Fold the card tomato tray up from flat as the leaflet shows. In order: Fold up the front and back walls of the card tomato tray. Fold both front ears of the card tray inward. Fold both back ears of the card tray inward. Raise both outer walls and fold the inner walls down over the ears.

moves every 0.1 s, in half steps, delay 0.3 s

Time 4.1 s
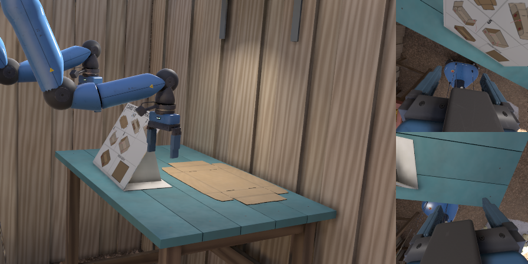C510 R475586624500600500575500433094e401539595 L395568718500600500575500434094e329533678

hold
E491500
E469500
E437500
E404501
E377501
E360501
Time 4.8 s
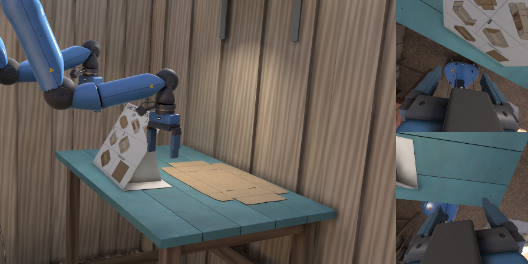C510 R475586624500600500575500434094e401539595 L395568718500600500575500434094e329533678

E357501
E366501
E387501
E418501
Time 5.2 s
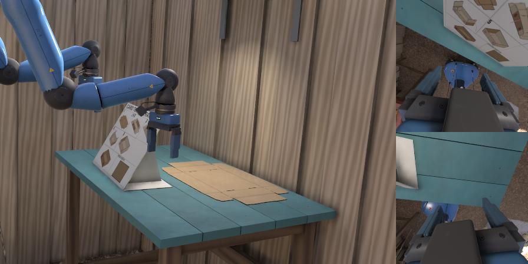C510 R475586624500600500575500434094e401539595 L395568718500600500575500434094e329533678

E453501
hold
hold
hold
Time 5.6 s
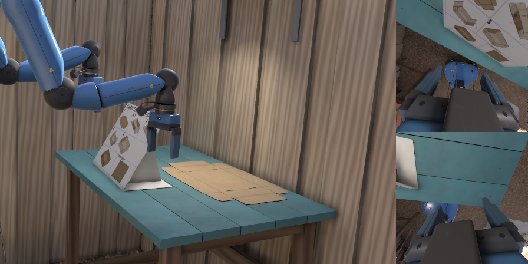C510 R475586624500600500575500434094e401539595 L395568718500600500575500434094e329533678

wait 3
E503500
E520500
E547502
E580503
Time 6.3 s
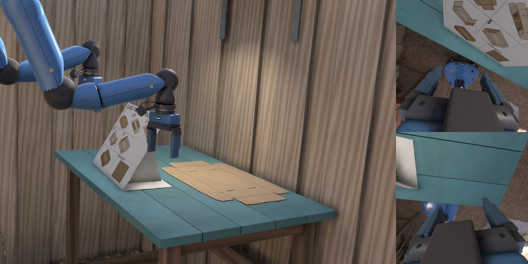C510 R475586624500600500575500434094e401539595 L395568718500600500575500434094e329533678

E611505
E634505
E646506
E647506
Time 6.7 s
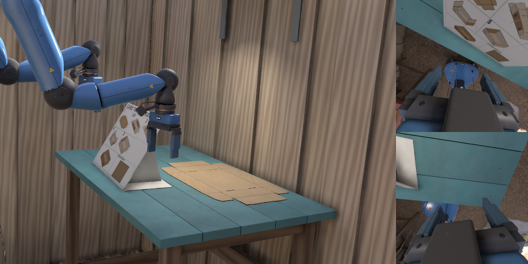C510 R475586624500600500575500434094e401539595 L395568718500600500575500434094e329533678

E637506
E616505
E586504
E551502
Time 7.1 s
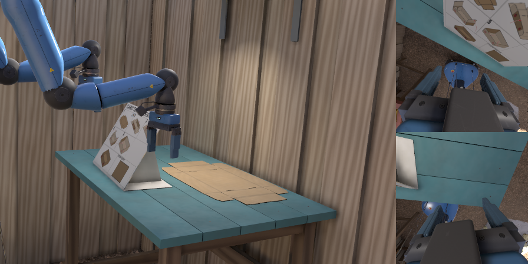C510 R475586624500600500575500434094e401539595 L395568718500600500575500434094e329533678

hold
hold
hold
hold
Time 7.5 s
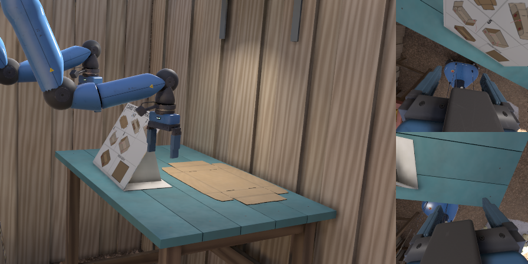C510 R475586624500600500575500434094e401539595 L395568718500600500575500434094e329533678

hold
hold
R484498512500484500500 L478506504500516500500
R469496526500468500500 L452514509500532500500
R462496531500462500500 L441516513500538500500
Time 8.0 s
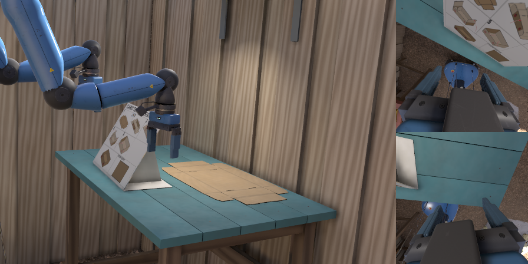C510 R475586624500600500575500434094e401539595 L395568718500600500575500434094e329533678

R461496530500462500500 L443514511500538500500
R462496531500462500500 L444516512500536500500
R465496531500464500500 L445516511500536500500
R465498531500464500500 L447516509500538500500
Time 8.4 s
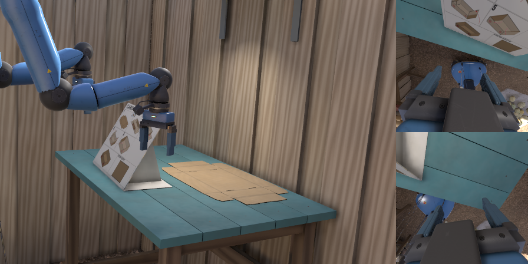C510 R469586629500600500588500452094e398540595 L385571720500600500558500418094e324536677

R464498529502462501500 L448516511502538501500
R464496529502462501500 L445516511502538501500
R464496529500464500500 L445516511500538500500
R464496529500464500500 L444516512500536500500
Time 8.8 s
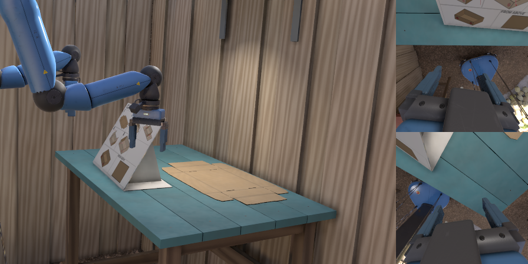C510 R461585636500600500598500479094e393541596 L373575723500600500532500405094e315539674

R464496529500462500500 L444514512500536500500
R465496531500462500500 L445514511499538502500
R465498531500464500500 L447516509500538503500
R464498529500464500500 L447516509502536501500
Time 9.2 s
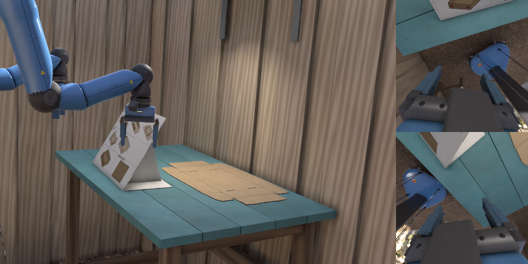C510 R453584642500600500600500507094e390542596 L361578725501600500504500400094e308542671

R465496528502464501500 L447516509500536500500
R472496523502470501500 L457512510500530500500
R480498517500478500500 L469508508502520501500
R489500509 L485504502502510501500
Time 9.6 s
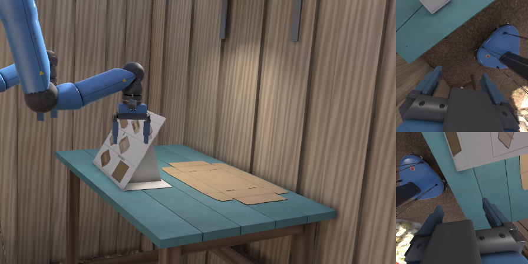C510 R445584649501600500594500535094e387543597 L349582727500600500476500403094e301544668

L496502499500504500500
L500500500
hold
hold
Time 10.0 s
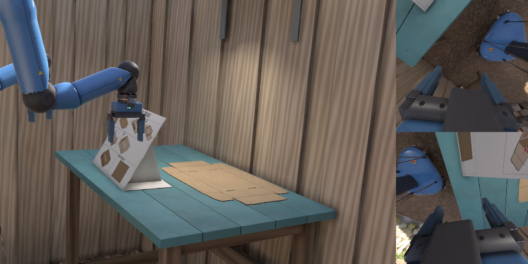C510 R441583652501600500588500547094e385543597 L344584729500600500463500407094e298544666

B500498500
B499494501
B498490501
B497487501
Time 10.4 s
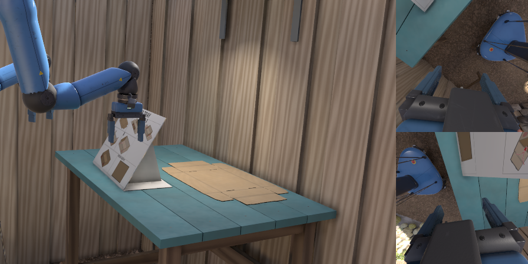C510 R441584652500600500588500547094e385543597 L344584729500600500463500407094e298544666

B497483502
B496478502
B496475502
B495472503
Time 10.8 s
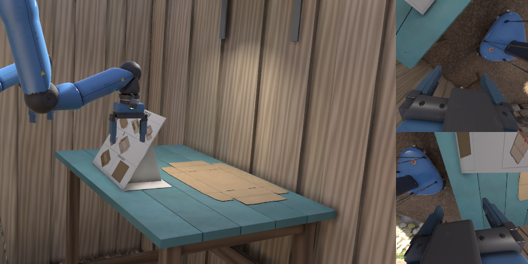C510 R444584649500600500588500547094e388543594 L346584725500600500463500407094e300544663

B494468504
B494464504
B494462504
B493459504
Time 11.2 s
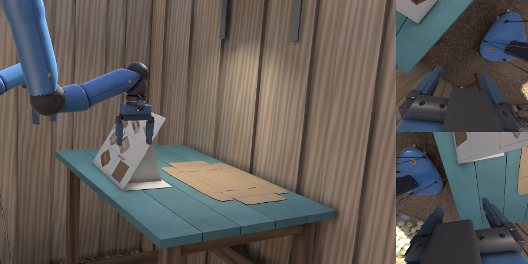C510 R451584641500600500588500548094e395543586 L352584716500600500464500407094e307544654

B492456504
B492453505
B491451505
B491449505
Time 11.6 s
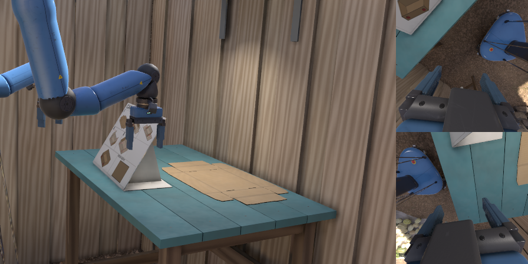C510 R460584630500600500587500549094e405543574 L361584705500600500465500406094e317544641

B491448505
B490446506
B490444506
B490443506
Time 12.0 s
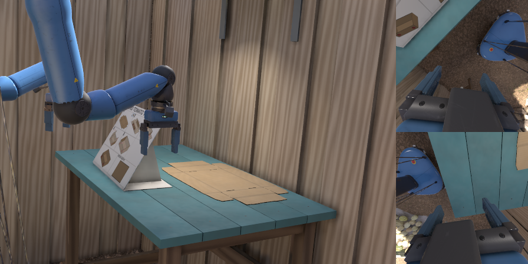C510 R475584613500600500586500550094e419543558 L374584686500600500467500406094e330544624

B490443506
B490443506
B490442505
B490442506
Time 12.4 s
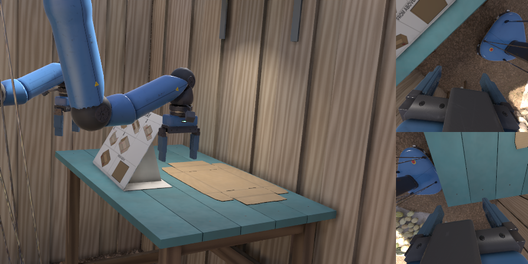C510 R490584596500600500585500552094e436543541 L388584667500600500468500405094e345544604

B490443506
B490443506
B490444505
B491445506
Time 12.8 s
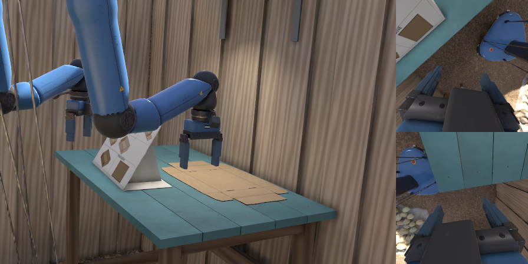C510 R504584581500600500585500553094e453543523 L402584651500600500470500405094e361544585

B491447505
B491449505
B487443506
R487506530497498500500 B488439516
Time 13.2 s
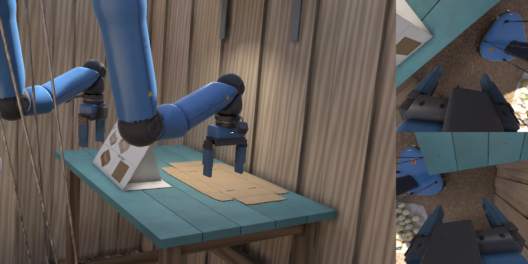C510 R522583563500600500583500555094e470543506 L418583631500600500472500404094e377544566

B490446511
B493459503
R498502515 B495465502
B495465500
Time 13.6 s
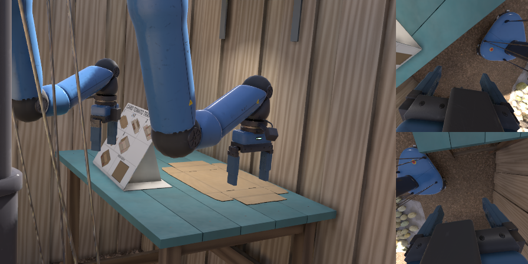C510 R537583546499600501582500557094e486542494 L432581611500600501473501404094e392544553

B496463496
B497467497
B498476501
B498483506
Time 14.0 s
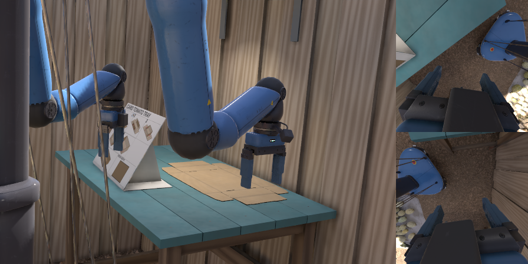C510 R545583540500600499581500558094e497542483 L439583603501600499475500403094e401544539

B495488508
B493491507
B494491501
B496491500
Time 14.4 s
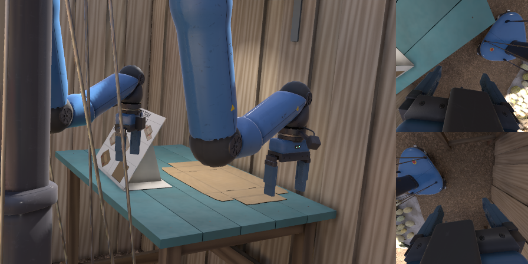C510 R556584535500600499581501558094e508543472 L450585600500600499475499403094e413544530

hold
B503495503
B508492510
B511486517
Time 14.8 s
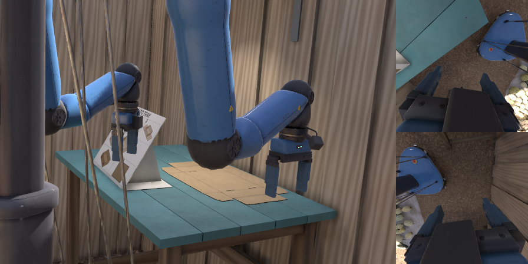C510 R557583526500600501581500559094e509543468 L450582589500600501475501403094e413544525

B514481523
B516474530
B520468537
B523463543
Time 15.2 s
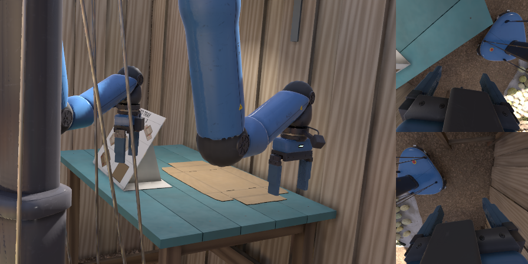C510 R559584536500600499579501562094e514543470 L450585595500600499479499402094e416544524

B527460549
B531456554
B534453559
B536450562
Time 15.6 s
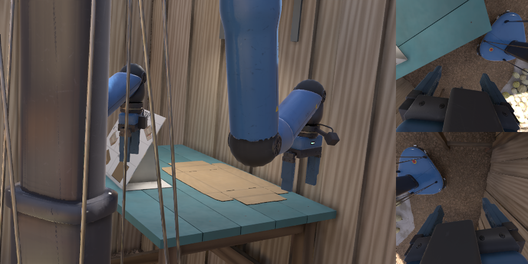C510 R567583543500600501572500569094e528543478 L453583592500600501489501401094e426544521

B537447565
B538444568
B539443570
B541442571
